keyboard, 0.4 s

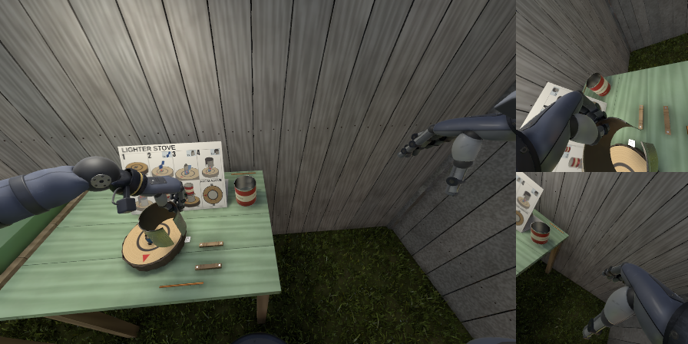R 347 228 273, 0 100 0, -9 0 100, 96, tips 15 -12 123, 21 106 124, 4 106 125, -13 107 122, -28 104 102. L -248 433 330, -1 100 1, -74 0 -67, 0, tips 15 -40 123, 21 -51 125, 3 -50 125, -13 -47 122, -27 -49 109. Base. Camera 649, 0 65 76, 100 0 0

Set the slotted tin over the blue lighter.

L> a51 r3 s3 e27
